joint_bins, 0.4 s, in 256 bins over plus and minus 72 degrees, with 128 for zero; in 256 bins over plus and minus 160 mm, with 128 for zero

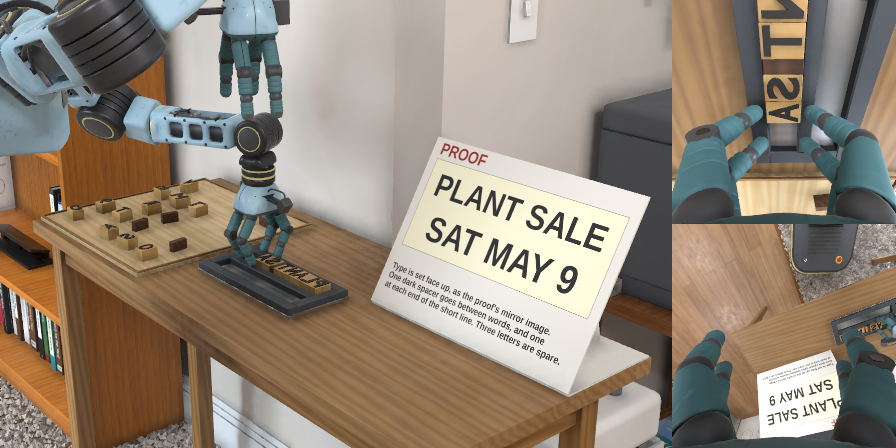R joints 134 75 -105 125 -64 106 143, 343 -280 425, 0 0 -100, 0 100 0, 112, tips 19 -66 131, 19 66 131, -19 66 131, -19 -66 131. L joints 30 27 -50 89 39 -93 64, 448 154 37, -2 3 -100, -93 -36 1, 40, tips 19 28 131, 19 -29 131, -19 -24 130, -19 25 130. Torso joints 737. Base. Camera 47 -1586 736, 28 90 -34, 95 -30 0

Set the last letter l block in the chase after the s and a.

128 128 128 128 128 128 128 255 128 128 128 128 128 128 128 128 128 128 128 128 129 132 130 135 131 123 124 100 128 128 128 128 129 128 128 127 128 128 129 128 128 128 128 128
